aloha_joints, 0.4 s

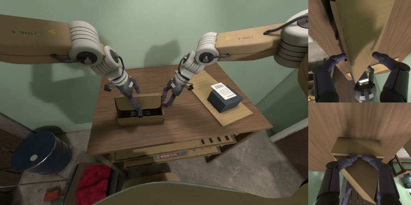R joints 104 23 -120 84 -41 23 -19, 461 -116 87, 2 42 -91, -100 3 -1, 9, tips 0 -13 143, 0 13 144. L joints 111 4 -116 84 -45 16 -6, 456 4 135, 14 -35 -93, 99 -3 16, 62, tips 0 39 138, 0 -40 138. Torso joints 527. Base. Head -9 50. Camera 95 -12 541, 63 -9 -77, -15 -99 0
[1.929, 0.077, -2.033, 1.466, -0.782, 0.281, -0.111, 0.49, 0.000, 0.039, 0.138, 0.000, -0.040, 0.138, 1.807, 0.394, -2.102, 1.474, -0.716, 0.406, -0.329, 0.07, 0.000, -0.013, 0.143, 0.000, 0.013, 0.144, 0.527, 0.000, 0.000, 0.000, -0.149, 0.881]

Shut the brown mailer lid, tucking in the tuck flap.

[1.882, 0.100, -2.078, 1.678, -0.710, -0.067, -0.060, 0.38, 0.000, 0.038, 0.138, 0.000, -0.035, 0.139, 1.798, 0.385, -2.107, 1.456, -0.714, 0.414, -0.334, 0.27, 0.000, -0.028, 0.148, 0.000, 0.022, 0.147, 0.527, 0.000, 0.000, 0.000, -0.146, 0.880]
